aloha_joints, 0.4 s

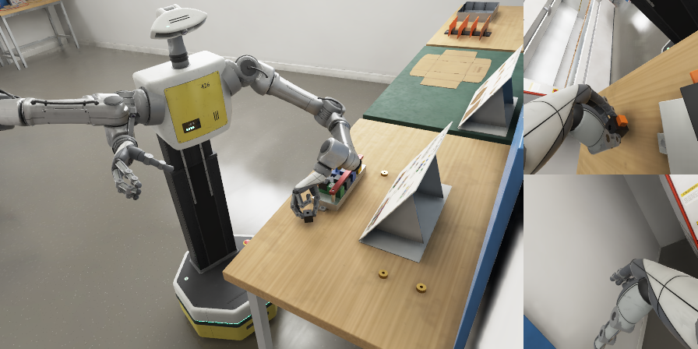R joints -53 114 68 144 -152 70 -12, 529 -324 427, 85 42 -31, 48 -86 17, 104, tips 9 -10 133, 25 112 135, 7 113 135, -11 113 131. L joints 33 48 -40 93 -84 65 76, 547 134 41, 39 -25 -88, 54 84 0, 25, tips 15 -30 134, 26 -70 136, 7 -71 135, -11 -45 62. Torso joints 801. Base. Camera 1334 -508 935, -70 43 -57, 58 81 -11
[0.575, 0.841, -0.701, 1.631, -1.460, 1.129, 1.334, 0.24, 0.015, -0.030, 0.134, 0.026, -0.070, 0.136, 0.007, -0.071, 0.135, -0.011, -0.045, 0.062, -0.922, 1.991, 1.193, 2.514, -2.645, 1.225, -0.204, 1.00, 0.009, -0.010, 0.133, 0.025, 0.112, 0.135, 0.007, 0.113, 0.135, -0.011, 0.113, 0.131, 0.801, 0.000, 0.000, 0.000]

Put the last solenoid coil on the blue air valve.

[0.569, 0.995, -0.611, 1.828, -1.453, 1.089, 1.598, 0.09, 0.017, -0.050, 0.128, 0.024, -0.060, 0.132, 0.006, -0.062, 0.132, -0.011, -0.046, 0.060, -0.921, 1.990, 1.194, 2.516, -2.644, 1.227, -0.205, 1.00, 0.009, -0.010, 0.133, 0.025, 0.112, 0.135, 0.007, 0.113, 0.135, -0.011, 0.113, 0.131, 0.801, 0.000, 0.000, 0.000]
